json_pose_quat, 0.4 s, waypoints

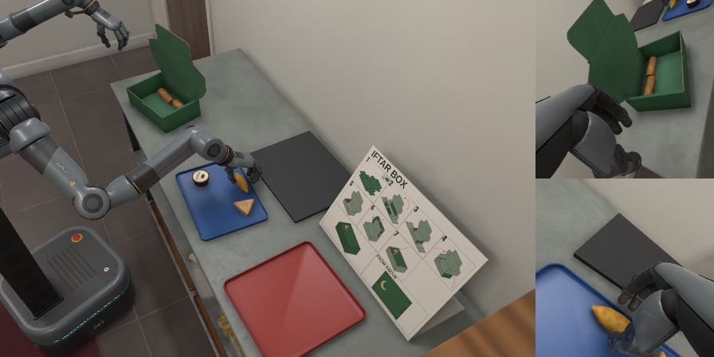R 535 -576 38, -1 -1 -100, 94 -35 0, 40, tips 17 19 124, 26 76 125, 6 77 124, -15 75 121. L 597 187 179, 0 -1 -100, -53 85 -1, 36, tips 17 -21 123, 26 -73 125, 6 -73 124, -15 -73 121. Base. Camera -158 -1345 1128, 50 47 -73, 69 -73 0
{"right": {"position": [0.535, -0.576, 0.038], "rotation": [0.002, 0.822, 0.569, -0.004], "gripper": 0.040, "thumb": [0.017, 0.019, 0.124], "index": [0.026, 0.076, 0.125], "middle": [0.006, 0.077, 0.124], "ring": [-0.015, 0.075, 0.121]}, "left": {"position": [0.597, 0.187, 0.179], "rotation": [0.001, -0.274, 0.962, -0.003], "gripper": 0.036, "thumb": [0.017, -0.021, 0.123], "index": [0.026, -0.073, 0.125], "middle": [0.006, -0.073, 0.124], "ring": [-0.015, -0.073, 0.121]}, "base": [0.000, 0.000, 0.000]}

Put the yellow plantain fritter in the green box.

{"right": {"position": [0.522, -0.571, 0.026], "rotation": [0.002, 0.822, 0.569, -0.005], "gripper": 0.038, "thumb": [0.017, 0.020, 0.123], "index": [0.026, 0.073, 0.125], "middle": [0.006, 0.075, 0.124], "ring": [-0.015, 0.074, 0.121]}, "left": {"position": [0.597, 0.187, 0.180], "gripper": 0.035, "middle": [0.006, -0.072, 0.124]}}
